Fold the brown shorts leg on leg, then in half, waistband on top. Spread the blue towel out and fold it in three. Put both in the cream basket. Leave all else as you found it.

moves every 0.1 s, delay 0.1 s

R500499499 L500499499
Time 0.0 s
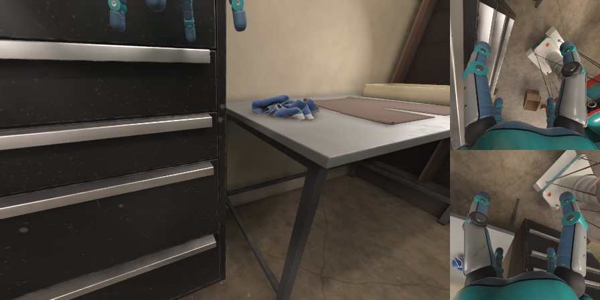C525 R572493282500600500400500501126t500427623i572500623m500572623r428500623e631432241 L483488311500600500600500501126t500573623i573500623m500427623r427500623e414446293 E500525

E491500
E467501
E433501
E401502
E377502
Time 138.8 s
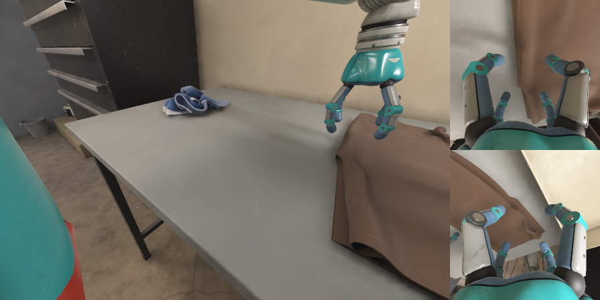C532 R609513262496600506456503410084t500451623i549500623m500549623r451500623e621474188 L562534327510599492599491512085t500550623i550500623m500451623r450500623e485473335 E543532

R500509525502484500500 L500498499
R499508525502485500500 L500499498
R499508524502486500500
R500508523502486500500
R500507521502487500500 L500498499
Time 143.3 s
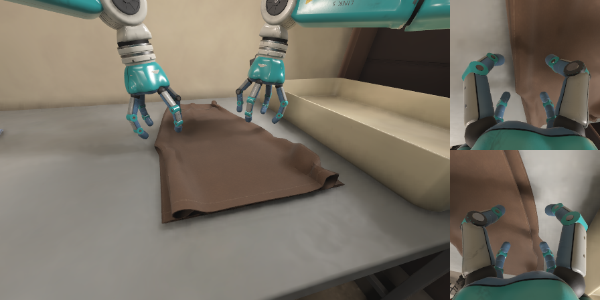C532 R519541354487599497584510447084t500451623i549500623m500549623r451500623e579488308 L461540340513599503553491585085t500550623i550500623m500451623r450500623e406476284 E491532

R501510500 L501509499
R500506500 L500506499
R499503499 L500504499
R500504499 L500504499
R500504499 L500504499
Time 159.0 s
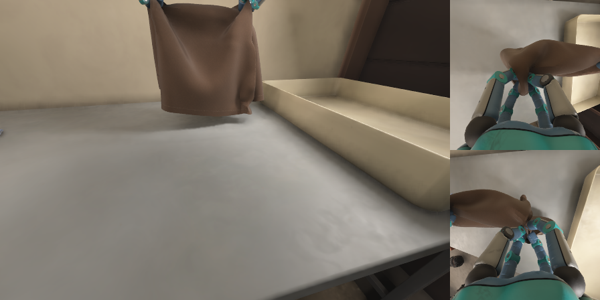C532 R509483375462590519579543456003t500497623i514500623m500514623r495500627e567459309 L460481363525591534552458574006t500508623i513500623m500488623r492500623e413451283 E491532

R497499512506500501500 L497498513506500501500
R496500515507500501500 L497499515507500501500
R496499516507500502500 L496500515506500501500
R497498515506500502500 L496499514506500502500
R497498515506500501500 L497499514507500502500
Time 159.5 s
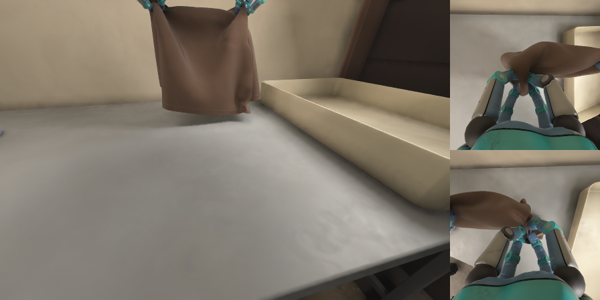C532 R507483383460587528578549461003t500497623i514500623m500514623r495500627e565459309 L459481371523587543553452570006t500508623i513500623m500488623r492500623e416452284 E491532

R497498515507500501500 L496499515507500501500
R496500513507500501500 L496499513506500501500
R499503506 L499502505504500501500
R501506497 L501506497
R502507493 L501507494
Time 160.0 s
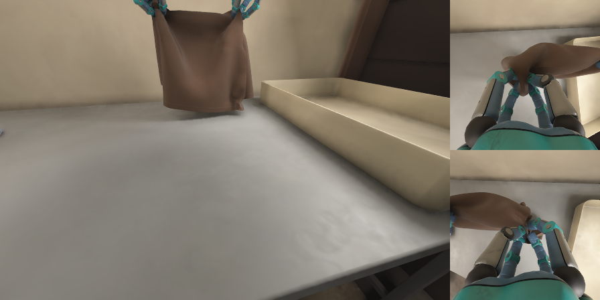C532 R506485390459583536577553466003t500497623i514500623m500514623r495500627e560459309 L457483377521583551554446565006t500508623i513500623m500489623r492500623e418454285 E491532

R502507492 L501507492
R503506489500500501500 L502506489
R503504487 L503505487
R504503485 L503504485
R503504485 L503503485
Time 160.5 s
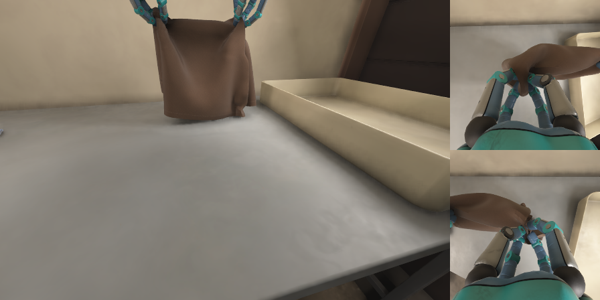C532 R507489384458583537577554466003t500497623i514500623m500514623r495500627e570464309 L458487372521583551554446565006t500508623i513500623m500489623r492500623e411455284 E491532

R503504486 L503503485
R504504486e514510499 L503503486
R504503485 L503503486
R503504485 L503504485
R503503486 L503504485
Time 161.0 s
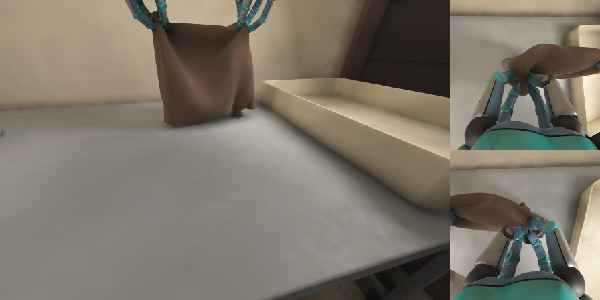C532 R509492377458583537577554466003t500497623i514500623m500514623r495500627e579469309 L460490365521583551554446565006t500508623i513500623m500489623r492500623e404455282 E491532

R503504486 L503504485
R503504486 L503504486
R504505487501500500500 L502505487501500500500
R503505487502500500500 L503505487502500500500
R503506486 L503505486
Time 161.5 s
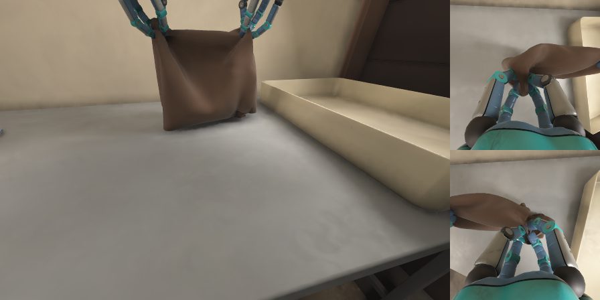C532 R511496370458583538577554466003t500497623i514500623m500514623r495500627e586472308 L462494358521583552554446564006t500508623i513500623m500489623r492500623e399456280 E491532

R503506486501500501500 L503505486501500500500
R504506487 L502506487502500501500
R503505487501500500500 L503506487
R503505487502500500500 L503505486501500500500
R503506487 L502505486501500500500
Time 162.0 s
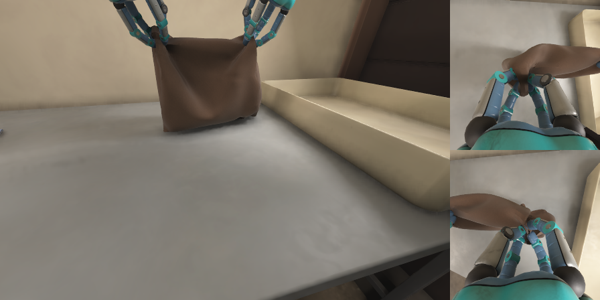C532 R512500363458581540576556467003t500497623i514500623m500514623r495500627e593475306 L463498351520581554554444563006t500508623i513500623m500489623r492500623e395456278 E491532

R503505488 L502505487501500500500
R502502492 L502502492501500500500
R501499496501499500500
R500498499
R500498499500500500500
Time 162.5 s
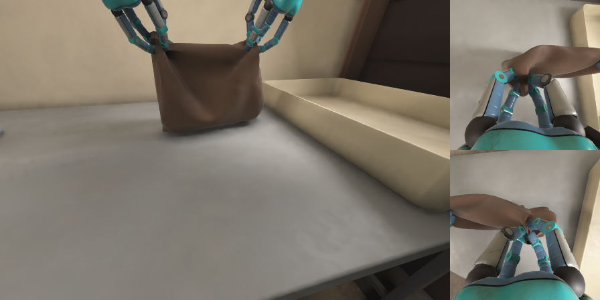C532 R513502360457581541577556469003t500497623i514500623m500514623r495500627e597476304 L464500347520581555554444562006t500508623i513500623m500489623r492500623e393457277 E491532

L500498499
hold
hold
hold
hold
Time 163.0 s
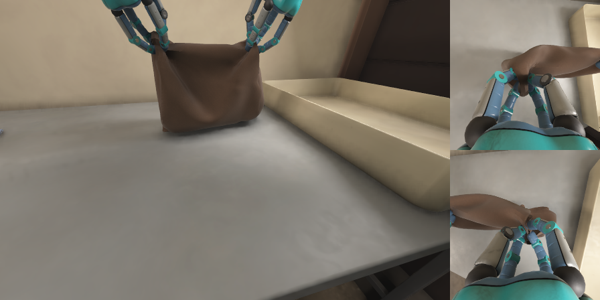C532 R513502360457581540576556468003t500497623i514500623m500514623r495500627e596476304 L464500348520581555554444562006t500508623i513500623m500489623r492500623e393457277 E491532

hold
hold
hold
hold
hold
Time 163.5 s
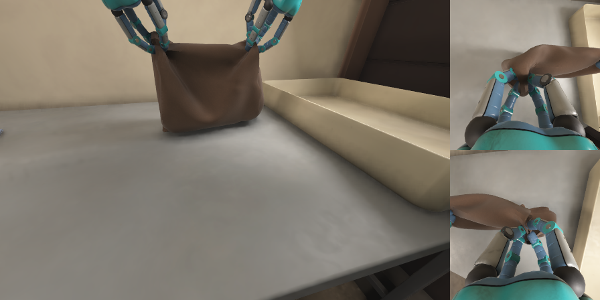C532 R513502360457581540576556468003t500497623i514500623m500514623r495500627e596476304 L464500348520581555554444562006t500508623i513500623m500489623r492500623e393457277 E491532

hold
R502503492502500500500 L502503492501500500500
R503508485503500501500 L503508485503500501500e495499497
R505510483503500501500 L504509482503500501500
R504510483502500501500 L504508483503500500500
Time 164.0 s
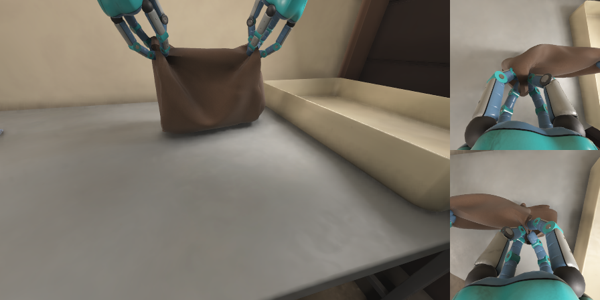C532 R514505356457579543576558470003t500497623i514500623m500514623r495500627e599478303 L465503344520579557555443561006t500508623i513500623m500489623r492500623e392457277 E491532

R504510484502500501500 L503510483503500500500
R504510483503500500500 L503510483503500501500
R504509483503500500500 L504510483502500501500
R504510483503500501500 L504509483502500501500
R504510484503500501500 L503510483503500501500
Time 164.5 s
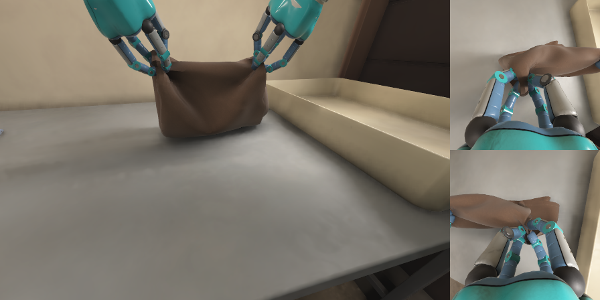C532 R516511347456577547575560473003t500497623i514500623m500514623r495500627e605482299 L467509335519577561555440558006t500508623i513500623m500489623r492500623e390459276 E491532

R504510484 L504510483503500500500
R504510483502500500500 L504510483503500500500
R504510483503500501500 L503509483503500501500
R504511485503500501500 L503510485502500501500e502505502
R503511487503500500500 L503511487502500501500e503505503
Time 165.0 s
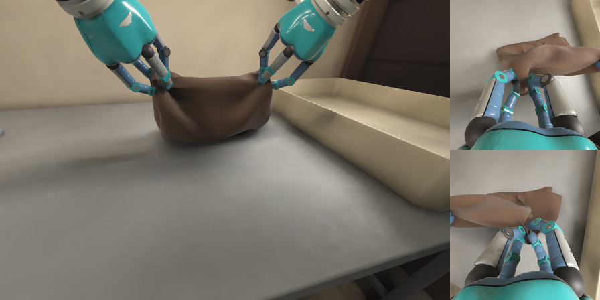C532 R518517339455574551574562476003t500497623i514500623m500514623r495500627e611486295 L469515327518574565556438555006t500508623i513500623m500489623r492500623e390463276 E491532

R502511488503501500500 L503511488503500501500
R503511489503501500500 L502511488503499501500
R503511488503500500500 L503511487503499501500
R503512488503500500500 L503512487502499502500
R503511488503501500500 L502511488502499502500
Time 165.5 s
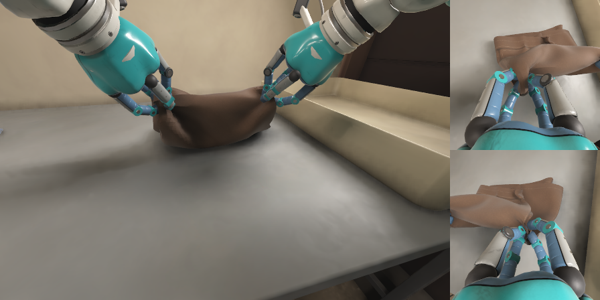C532 R519524333455571555574564479003t500497623i514500623m500514623r495500627e614491292 L470522320516570569557436552006t500508623i513500623m500489623r492500623e391468278 E491532

R502511488503501500500 L503511488503500501500
R502512488503501500500 L503512488503500501500
R503512488503501500500e503509493 L503511488503499501500
R503511488503500500500 L502511488502499501500
R503511489503500500500 L502511488502500501500
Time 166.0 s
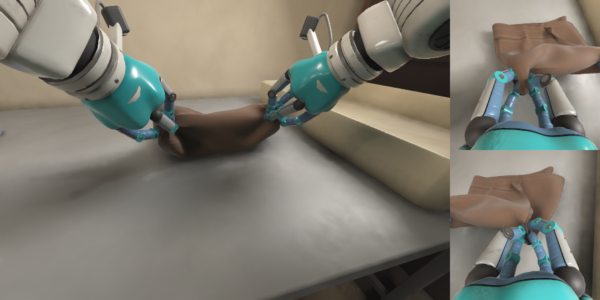C532 R521532327456567560574565481003t500497623i514500623m500514623r495500627e615498289 L472530315513567573558435550006t500508623i513500623m500489623r492500623e395475280 E491532

R502512488502501500500 L503512487503500501500
R503512488503501500500 L503512488503499501500
R503511488503500500500 L502512488503499502500e510510504
R503511489503501500500 L502510488e509509503
R502506493 L502505493
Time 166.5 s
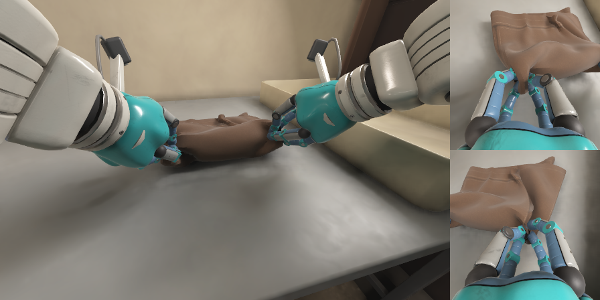C532 R522539321456564563574566484003t500497623i514500623m500514623r495500627e617505284 L473537309511564576559434547006t500508623i513500623m500489623r492500623e399482281 E491532

L501501497
hold
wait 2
R500499499
R500500500e500503498 L499499500
Re500504497
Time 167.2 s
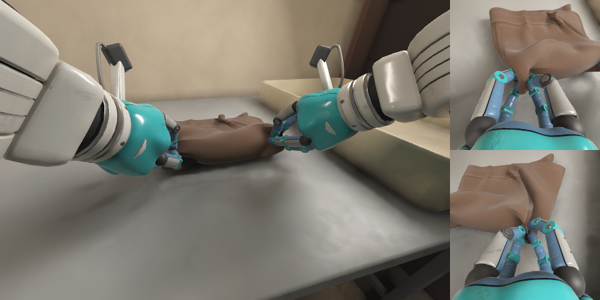C532 R522540320457563564574566484003t500497623i514500623m500514623r495500627e617507283 L474538307511564576559434547006t500508623i513500623m500489623r492500623e400483281 E491532

hold
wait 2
R501499499t500520484i470500477m500471478r538500469 L499499499t500492495i487500493m500513492r514500491
R502498499499500499500t500499496i490500492m500491492r516500487 L498499498t500509499i503500498m500496498r496500498
R503498500t500472502i517500500m500518500r488500496 L497499498t500524501i522500501m500477501r474500501
R503498500500501499500t500460502i527500500m500527500r466500497 L497498498499499500500t500533501i528500501m500471501r468500500
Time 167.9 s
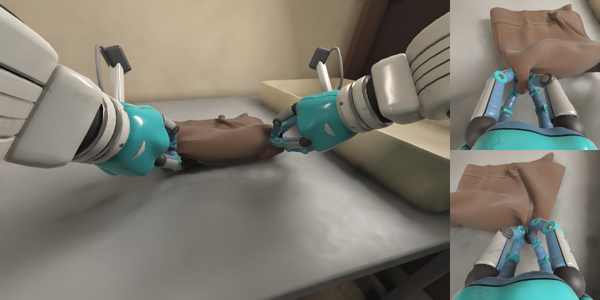C532 R523540320457564564574565484004t500497622i514500623m500514623r494500627e617508282 L473538308511564576559434547008t500509623i514500623m500488622r491500623e399483281 E491532

R503498499500501499500t500463501i530500501m500530501r463500497 L498498498t500530500i526500501m500473501r469500500
R502498499t500481498i519500500m500519500r469500498 L498498499t500516499i514500500m500485500r483500499
R502498500499501499500t500495499i507500500m500507500r485500499 L497498499t500504499i505500499r493500499
R503498500t500501500r495500500 L497498498499500501500
Rm500499500 L497498498t500498500
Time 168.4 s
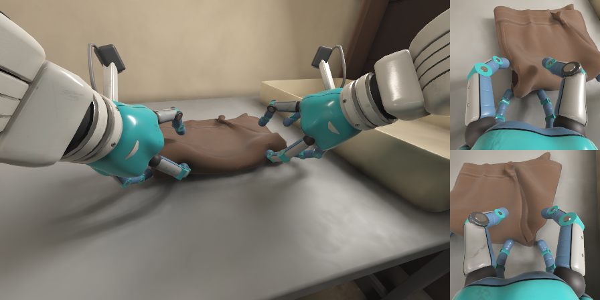C532 R524540320459565564575564482073t500457623i543500623m500543623r459500623e618507282 L472538307510565576559435548072t500544623i542500624m500459624r458500623e398483281 E491532

R503498499t500501500m500499500 L498498499499499500500
R503498499500501499500 L498498499
R503498500499501499500 L497498498
R502498500499501499500 L497498498
R502498500 L498499498499500500500
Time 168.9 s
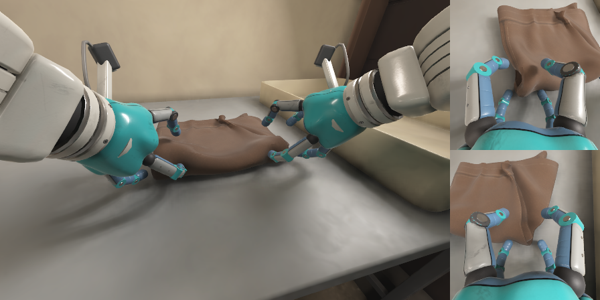C532 R526540320461567563575563481071t500458623i542500623m500542623r458500623e618506282 L470538306509566574559436550070t500542623i542500623m500458624r458500623e397482280 E491532

R502498499 L498499498
R503498500499500499500 L497498499499499501500
R503498500499501499500 L497498499
R503497500499501499500 L497497498499500500500
R505494497498501498500 L495495495497499500500
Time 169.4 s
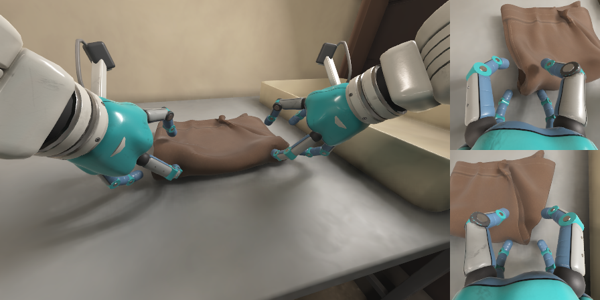C532 R527539320462568563576562479071t500458623i542500623m500542623r458500623e619505283 L469538306508567573559437551070t500542623i542500623m500458624r458500623e396482280 E491532

R508490495496502497500 L493492493495498501500
R509489495495502496500 L491490492494498501500
R509489496495502496500 L491489491494498501500
R508488495495502496500 L491490491494498502500
R509488495495502496500 L491490492494498502500
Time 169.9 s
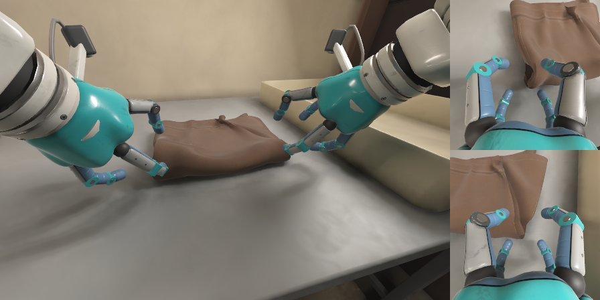C532 R531535319468574559578555472071t500458623i542500623m500542623r458500623e620499284 L465534302505574567558443558070t500542623i542500623m500458624r458500623e392478278 E491532

R509488495495502496500 L491491492494498501500
R508488496494502496500 L492489492493498501500
R505483499493502496500 L492484496492498501500e495479496
R502477503491501496500e493478512 L493478502490498501500e492474494
R500475504490501495500 L494475504489498501500
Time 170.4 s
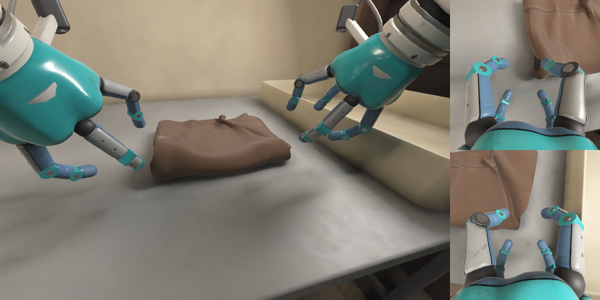C532 R535528317476582552581546463071t500458623i542500623m500542623r458500623e620491288 L460528298501582557557452567070t500542623i542500623m500458624r458500623e389469276 E491532

R499474503491501495500 L494474503489498501500
R499476502491501496500 L494475503489499501500
R499474504490501496500 L493474504490499500500
R499474504490501495500 L493475503490498500500
R499476503491501496500 L494477503490498501500
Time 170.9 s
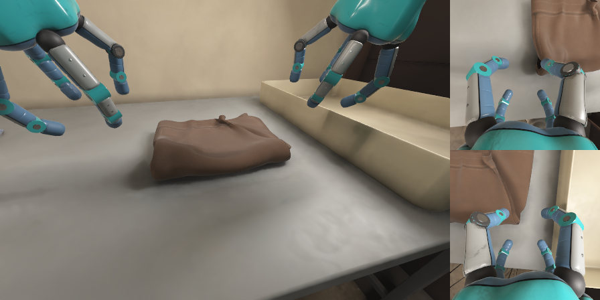C532 R535515319485592535583531455071t500458623i542500623m500542623r458500623e614480294 L456515300499592539555468577070t500542623i542500623m500458624r458500623e385458272 E491532

R500485501495500498500 L497485502493499501500
hold
L500498499500500500500
L500499499
L499499499t500504500i504500500m500496499r496500500
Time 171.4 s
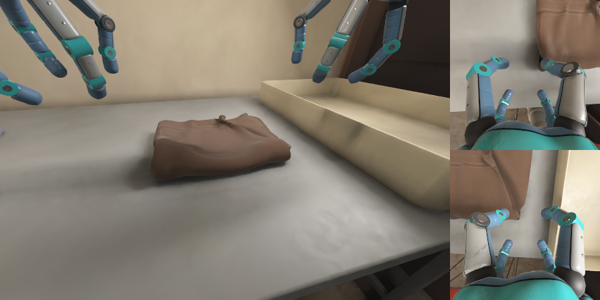C532 R535509319488595528584524452071t500458623i542500623m500542623r458500623e610476297 L454509301498596529554476581070t500542623i542500623m500458624r458500623e385455271 E491532

L492498499499503501500t500513500i513500500m500488499r487500500
L485497499499506502500t500520500i521500500m500480500r480500500
L480497499498508503500t500526500i526500500m500474500r475500500
L477496498497509503500t500520500i520500500m500479500r480500500
L474495499497510504500t500511499m500488499
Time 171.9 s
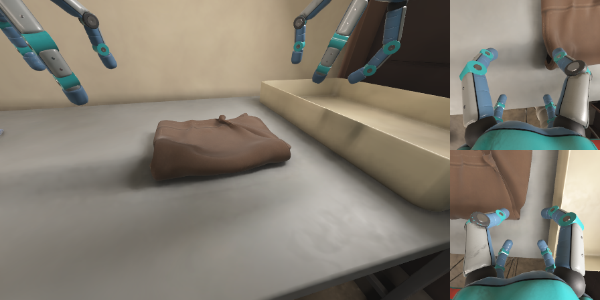C532 R535509319488595528584524452071t500458623i542500623m500542623r458500623e610476297 L447508300497596527562480576118t500566624i565500624m500435624r435500624e380454267 E491532

L471495499498511504500e482494479
L469495499497512504500i501500500r499500500e482496478
L468495498497513505500e482499478
L467495499497513505500e484499478
L465495499496513505500
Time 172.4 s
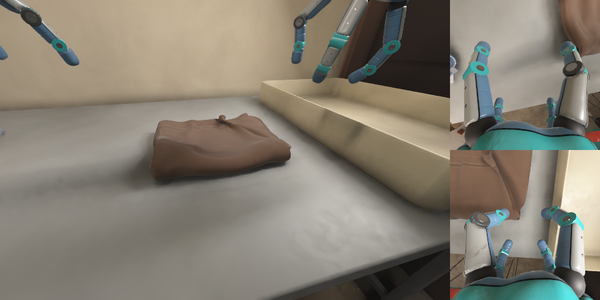C532 R535509320488595528584524452071t500458623i542500623m500542623r458500623e611476297 L431506300495597523579490560126t500573623i573500623m500427623r427500623e370453256 E491532

L464495499496514505500
L464494499496514505500
L464494498496514506500
L463494499496515506500
L463495499496515505500
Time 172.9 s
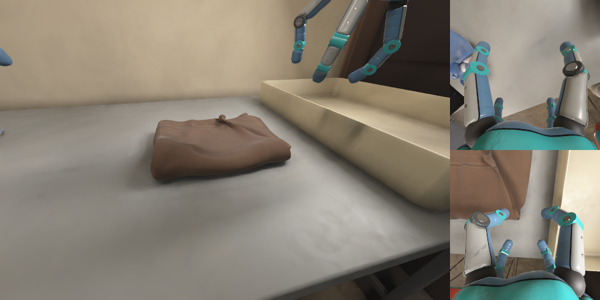C532 R535509319488595528584524452071t500458623i542500623m500542623r458500623e611476297 L410504299490598517593502538126t500573623i573500623m500427623r427500623e362452243 E491532

L463495499496514505500
L464494499497514505500
L466494499497514505500
L467495498496514506500
L467495499496513505500
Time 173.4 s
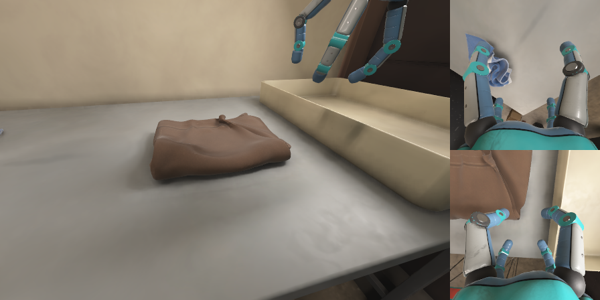C532 R535509319488595528584524452071t500458623i542500623m500542623r458500623e611476297 L390502299485598513598513511126t500573623i573500623m500427623r427500623e358452232 E491532

L469495499497512504500e498496488
L471495499498511505500
L474495499498510505500
L476496499497510504500
L479497499497509503500
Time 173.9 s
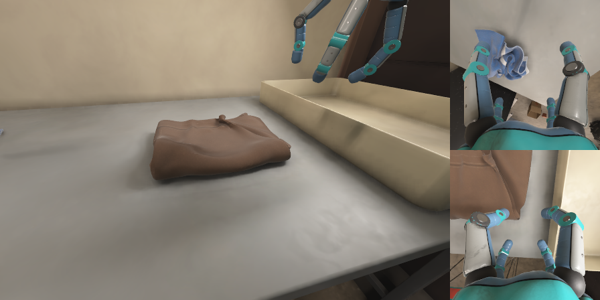C532 R535509319488595528584524452071t500458623i542500623m500542623r458500623e610476297 L374500298479597511597522489126t500573623i573500623m500427623r427500623e357451226 E491532

L482497499498507502500
L490497499
L497498499500501501500
hold
hold
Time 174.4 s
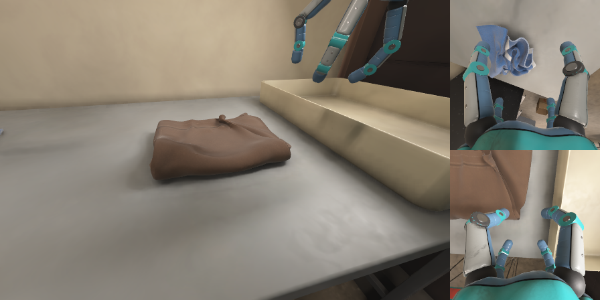C532 R535509319488595528584524452071t500458623i542500623m500542623r458500623e610476297 L368499298478597510595524480126t500573623i573500623m500427623r427500623e356451224 E491532

E502500
E518499
E546497
E580495
E609494
E627493
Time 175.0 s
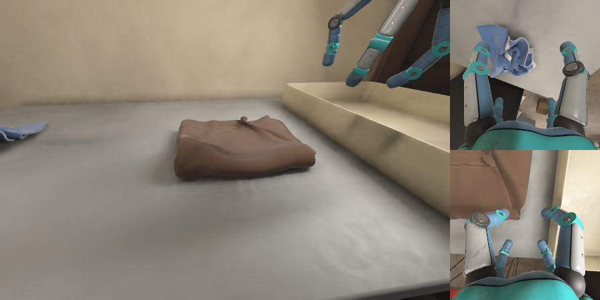C531 R550509312493595529575524439071t500458623i542500623m500542623r458500623e620476278 L381499318479597514591524465126t500573623i573500623m500427623r427500623e358451247 E501531

E630493
E617493
E591495
E555497
hold
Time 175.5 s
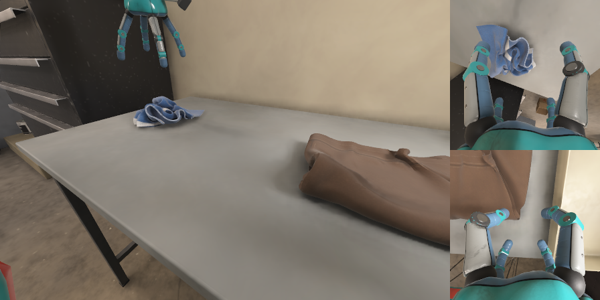C529 R590510263512595528523524406071t500458623i542500623m500542623r458500623e626477193 L459500370492597524551524418126t500573623i573500623m500427623r427500623e398452327 E538529

hold
hold
hold
hold
hold
R500498498499503501500t500502500i497500500m500497500r503500500 L504499493500499499500
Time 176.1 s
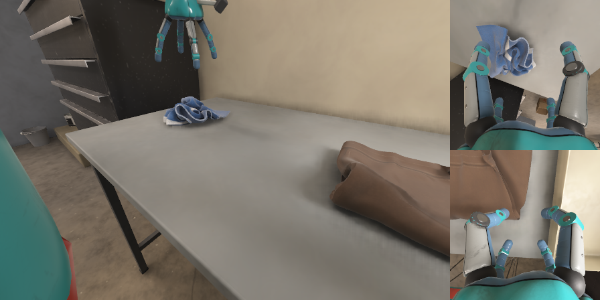C529 R593510255514595526514524404071t500458623i542500623m500542623r458500623e622477182 L473500373494597524543524413126t500573623i573500623m500427623r427500623e407452336 E543529

R500497497499507502500t500506499i492500499m500492499r509500499 L509499487499498499500
R500496496499509502500t500502500i498500500m500497500r502500500 L512498483498498499500
R499496496499510502500t500507499i490500499m500490499r510500499 L513498481498497499500
R499495496499511502500t500499500i502500500m500502500r498500500 L514498478498497499500
R500495495499512503500 L515498476498497499500
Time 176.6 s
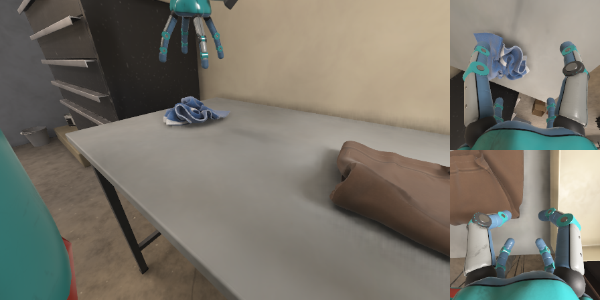C529 R593509253515596522499523403058t500464623i535500623m500535623r465500623e622477182 L478500365495598521548521415126t500573623i573500623m500427623r427500623e410452337 E543529

R500495495498513503500e501490498 L516498475498496499500
R500495495498514503500e500485499 L518499474497496499500
R499494495499514503500e500487498 L518499473497496499500
R499495494498514504500 L519499472497496499500
R500495494498515504500 L520498471497496499500
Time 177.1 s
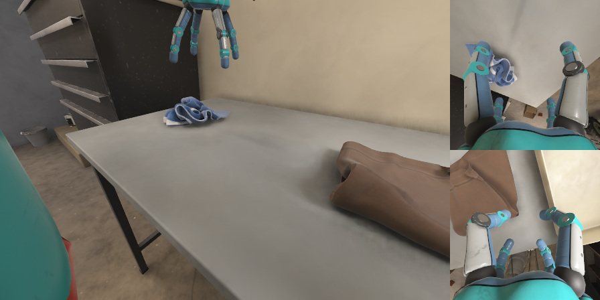C529 R593507250514598516473519406064t500461623i539500623m500539623r461500623e622471182 L488500351495599516554516417126t500573623i573500623m500427623r427500623e418452340 E543529

R500494494499515504500e500491498 L520498470497495499500e521496505
R500494494498516504500e499486496 L520499470497495498500e521496504
R500494493498516504500e499488497 L520499470497496498500e523499504
R499494494498515503500 L520499470497496499500e526498503
R500495494498515503500 L521498470497495499500
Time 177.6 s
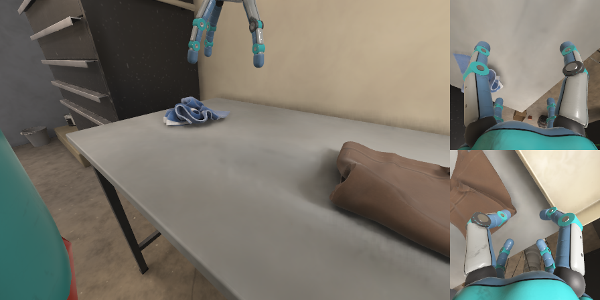C529 R593505247510599509445513417064t500461623i539500623m500539623r461500623e622467181 L500500335497599511561510421126t500573623i573500623m500427623r427500623e430452343 E543529

R500495494499515504500 L520498471498495499500
R500494494499515504500 L519499471498496498500
R500494494498514503500 L519499472497496498500
R500495495498514503500 L518499474497496499500
R499496495499513503500 L517499476497496499500
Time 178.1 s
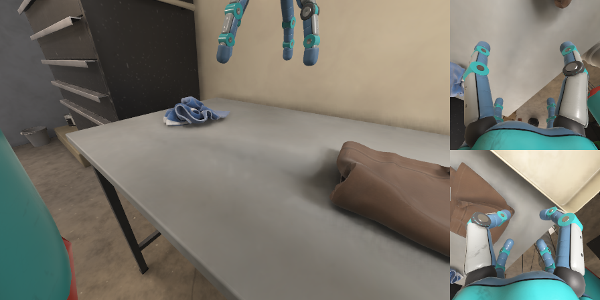C529 R594502244506600503423507436064t500461623i539500623m500539623r461500623e622465180 L511500319498600505568505427126t500573623i573500623m500427623r427500623e444451344 E543529

R499495495499512503500 L516498476498497499500
R500495495499511503500 L514498478498497499500
R500496496499510503500 L513499480498497499500
R500496496499509502500 L511499482498497499500
R499496497499508501500 L509498485499498499500
